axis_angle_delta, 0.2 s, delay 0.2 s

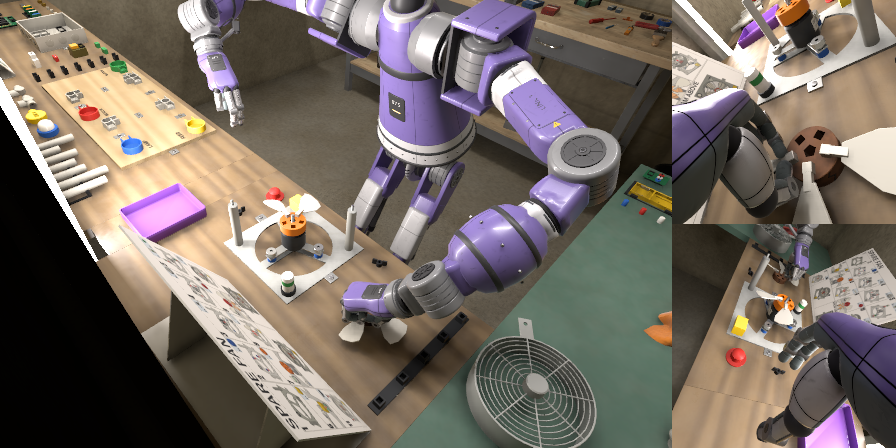R 362 -259 194, 0 0 -100, 28 96 0, 70, tips 15 4 125, 24 89 125, 6 89 125, -10 40 66. L 462 290 17, 3 -6 -100, -33 94 -7, 0, tips 18 -35 106, 19 -54 108, 6 -44 69, -10 -40 61. Base. Camera 841 566 727, -52 -49 -70, -72 70 4

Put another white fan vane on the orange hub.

right gripper: 7.0; thumb: 0.0 0.0 0.0; index: 0.0 0.0 0.0; middle: 0.0 0.1 0.0; ring: 0.0 0.0 -0.1
left position: 0.0 0.0 1.2; rotation: 0.22 -0.98 0.00 2.9; thumb: 0.1 -0.3 -0.2; index: 0.1 0.3 -0.2; middle: 0.0 0.0 -0.2; ring: 0.0 -0.1 -0.1
base: 0.0 0.0 0.0
